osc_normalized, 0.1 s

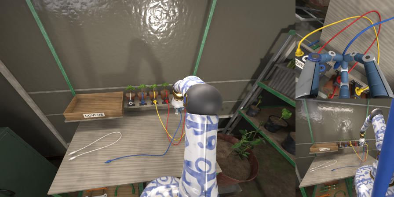R 596 -137 216, 21 -20 -96, -1 98 -21, 0, tips 0 -13 132, 6 1 134, -4 1 134. Base. Camera 26 142 795, 78 -8 -62, -10 -99 0

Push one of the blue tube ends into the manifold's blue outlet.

[0.061, -0.064, -0.038, -0.004, -0.001, -0.005, 0.60, 0.000, 0.000, 0.000, 0.000, 0.000, 0.000, 0.000, 0.000, 0.000, 0.000, 0.000, 0.000]
